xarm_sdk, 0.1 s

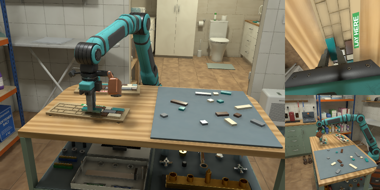R 760 -482 49, 0 1 -100, -90 44 1, 24. Camera 1755 -537 492, -90 25 -37, 26 97 2
arm.set_servo_cartesian([759.5, -481.8, 49.0, 179.7, 0.3, -116.3])
arm.set_gripper_position(182)

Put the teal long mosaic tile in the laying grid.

arm.set_servo_cartesian([759.1, -482.8, 47.0, 179.7, 0.2, -116.3])
arm.set_gripper_position(0)
